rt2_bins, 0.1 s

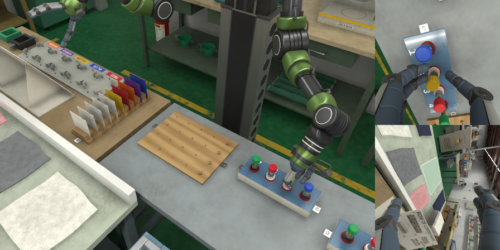R 649 -363 402, 87 -22 -44, 43 -11 90, 126, tips 0 -75 146, 12 74 147, -12 74 147. L 476 528 87, 0 0 -100, 95 -31 0, 29, tips 0 23 146, 12 -23 147, -12 -25 147. Base. Camera 1138 627 897, -56 -45 -69, -61 79 -1

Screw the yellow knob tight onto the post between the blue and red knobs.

0 128 129 128 128 128 128 0 128 128 128 128 128 128 128 128 128 126 125 127 128 128 128 203 128 128 128 128 127 128 128 128 128 128 128 128
